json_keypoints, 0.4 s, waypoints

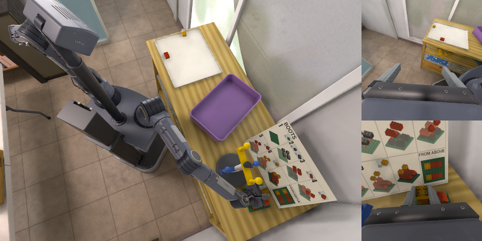R -39 -928 92, 53 -68 -52, -79 -62 0, 30. L 216 422 318, 71 -34 -62, -43 -90 0, 110. Base. Camera -247 -487 1156, 33 13 -94, 43 -90 2
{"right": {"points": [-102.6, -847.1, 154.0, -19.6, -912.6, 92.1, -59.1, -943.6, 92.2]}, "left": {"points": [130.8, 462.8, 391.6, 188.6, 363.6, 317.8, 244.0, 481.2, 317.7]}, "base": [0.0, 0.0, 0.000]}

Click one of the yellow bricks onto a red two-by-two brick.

{"right": {"points": [-102.6, -847.1, 150.7, -30.7, -921.6, 89.2, -47.4, -934.7, 89.1]}, "left": {"points": [130.5, 464.0, 391.4, 188.0, 364.6, 317.7, 243.7, 482.1, 317.3]}}
